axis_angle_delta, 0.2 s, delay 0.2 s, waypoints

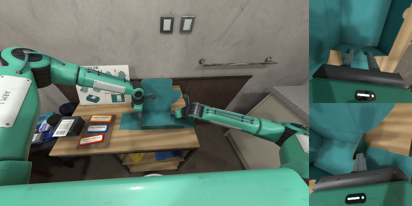R 560 -165 55, 54 37 -76, 41 -90 -16, 0. L 544 66 82, -3 0 -100, -100 5 3, 40. Base. Camera 127 -6 646, 67 -3 -74, -5 -100 0

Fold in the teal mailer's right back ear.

right position: 2.7 4.8 -0.2; rotation: -0.55 0.14 -0.83 13.3
left position: 0.2 0.2 -1.8; rotation: -0.14 0.96 0.24 0.7; gripper: 4.3
base: 0.0 0.0 0.0
